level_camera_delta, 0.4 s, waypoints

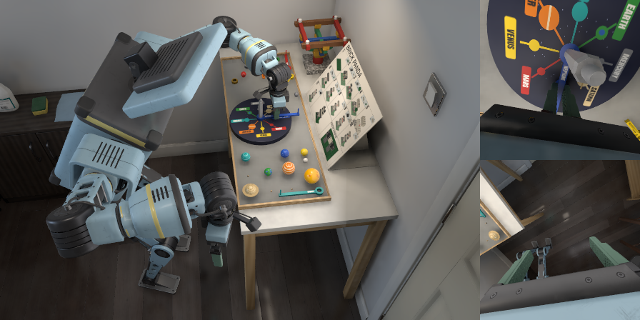R -67 978 539, 0 100 0, -18 0 -98, 110. L 115 1256 1263, -1 100 0, -10 0 99, 11. Base. Camera 1299, -2 77 63, 100 3 0

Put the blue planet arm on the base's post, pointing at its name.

R500500500 L500493497500500500510 B500500500
